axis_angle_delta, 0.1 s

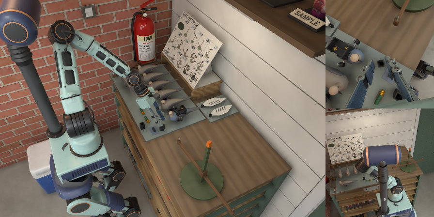R 415 26 84, 34 -35 -88, -72 -70 0, 33. Base. Camera 35 -785 1092, 30 63 -72, 90 -43 0

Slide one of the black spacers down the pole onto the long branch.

position: 0.0 -0.1 -1.2; rotation: 0.00 0.00 -1.00 0.5
